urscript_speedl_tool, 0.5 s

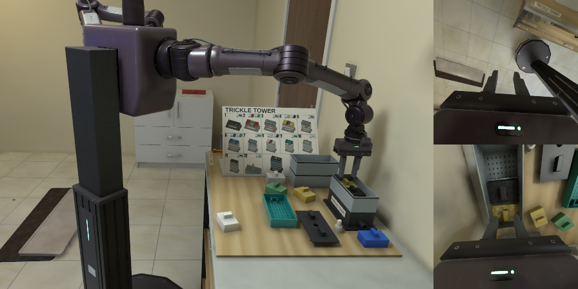R 472 445 1011, 0 100 0, -100 0 -5, 34. L -265 248 1531, 0 100 1, 30 1 -95, 34. Base. Camera 584, 2 34 94, 100 -5 0

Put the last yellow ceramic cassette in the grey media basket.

speedl(in_tool([0.000, -0.001, -0.051, 0.00, 0.00, 0.00]), a=5) # right
rq_move(176) # right
speedl(in_tool([0.000, 0.000, 0.000, 0.00, 0.00, 0.00]), a=5) # left
rq_move(176) # left
set_base([0.000, 0.000, 0.000])
